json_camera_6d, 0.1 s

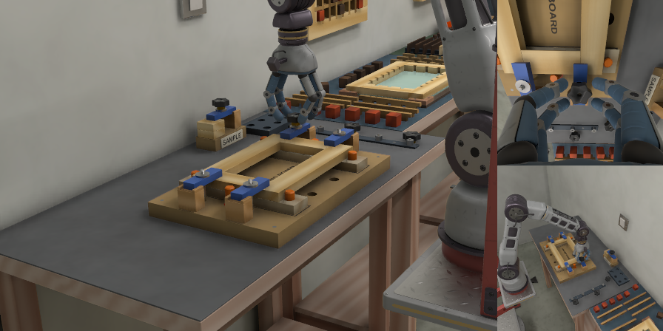R 97 -108 1621, 5 94 34, -85 -14 51, 35, tips 18 -25 146, 18 26 146, -18 26 146, -18 -26 147. Base. Camera 531, -5 -94 -34
{"arm": {"position": [0.097, -0.108, 1.621], "rotation": [-0.523, 0.314, -0.792, -0.851, -0.141, 0.506], "gripper": 0.035, "thumb": [0.018, -0.025, 0.146], "index": [0.018, 0.026, 0.146], "middle": [-0.018, 0.026, 0.146], "ring": [-0.018, -0.026, 0.147]}, "base": [0.000, 0.000, 0.000]}

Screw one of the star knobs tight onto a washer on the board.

{"arm": {"position": [0.097, -0.108, 1.621], "rotation": [-0.018, 0.342, -0.940, -0.999, 0.037, 0.032], "gripper": 0.035, "thumb": [0.018, -0.025, 0.146], "index": [0.018, 0.026, 0.146], "middle": [-0.018, 0.025, 0.146], "ring": [-0.018, -0.025, 0.147]}, "base": [0.000, 0.000, 0.000]}
